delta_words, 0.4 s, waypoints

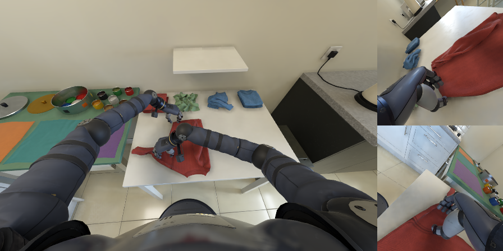R -120 613 266, 0 100 0, -100 0 -3, 42, tips 15 18 124, 21 75 126, 4 75 125, -12 76 122, -28 78 109. L -90 619 499, 0 100 0, -99 0 -14, 29, tips 15 -25 124, 21 -69 125, 4 -69 125, -12 -70 122, -27 -71 109. Base. Camera 662, 0 80 60, 100 0 0

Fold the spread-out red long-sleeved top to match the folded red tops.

R down 31 near 2 close 1t500500500i500500500m500500500r500500500l500500500 L right 2 down 27 near 2 close 1t500500500i500500500m500500500r500500500l500500500 B500500500
